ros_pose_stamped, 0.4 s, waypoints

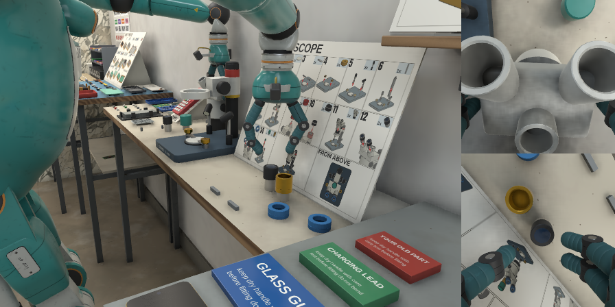R 449 -332 92, -1 -1 -100, -82 57 0, 44, tips 0 -31 145, 12 30 146, -12 30 147. L 580 152 123, 0 0 -100, 2 100 0, 114, tips 0 66 145, 12 -65 147, -12 -65 147. Base. Camera 34 -898 305, 46 83 -31, 87 -49 0
right_pose: {position: {x: 0.4494, y: -0.3321, z: 0.0922}, orientation: {x: 0.465, y: -0.885, z: 0.003, w: 0.005}}
right_gripper: {position: 0.0437}
right_thumb: {thumb_x: 0.0000, thumb_y: -0.0308, thumb_z: 0.1454}
right_index: {index_x: 0.0115, index_y: 0.0299, index_z: 0.1465}
right_middle: {middle_x: -0.0115, middle_y: 0.0302, middle_z: 0.1465}
left_pose: {position: {x: 0.5797, y: 0.1517, z: 0.1227}, orientation: {x: 0.012, y: 1.000, z: 0.000, w: 0.000}}
left_gripper: {position: 0.1140}
left_thumb: {thumb_x: 0.0000, thumb_y: 0.0661, thumb_z: 0.1454}
left_index: {index_x: 0.0115, index_y: -0.0650, index_z: 0.1469}
left_middle: {middle_x: -0.0115, middle_y: -0.0649, middle_z: 0.1471}
base: {forward: 0.0000, left: 0.0000, turn_left: 0.000}

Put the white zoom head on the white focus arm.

right_pose: {position: {x: 0.4493, y: -0.3317, z: 0.0927}, orientation: {x: 0.469, y: -0.883, z: -0.001, w: 0.004}}
right_gripper: {position: 0.0441}
right_index: {index_x: 0.0115, index_y: 0.0304, index_z: 0.1462}
right_middle: {middle_x: -0.0115, middle_y: 0.0299, middle_z: 0.1465}
left_pose: {position: {x: 0.5799, y: 0.1515, z: 0.1230}, orientation: {x: 0.012, y: 1.000, z: 0.003, w: -0.002}}
left_gripper: {position: 0.1014}
left_thumb: {thumb_x: 0.0000, thumb_y: 0.0594, thumb_z: 0.1454}
left_index: {index_x: 0.0115, index_y: -0.0575, index_z: 0.1469}
left_middle: {middle_x: -0.0115, middle_y: -0.0591, middle_z: 0.1472}
base: {forward: 0.0001, left: 0.0004, turn_left: 0.000}
